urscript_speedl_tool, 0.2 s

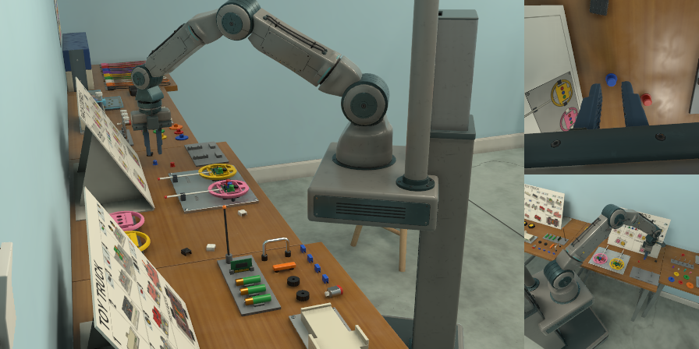R -338 629 1805, 0 100 0, 96 0 28, 22. Base. Camera 674, -1 37 93, 100 3 0

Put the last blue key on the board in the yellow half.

speedl(in_tool([0.001, 0.000, 0.032, 0.00, 0.00, 0.00]), a=5)
rq_move(205)
set_base([0.000, 0.000, 0.00])
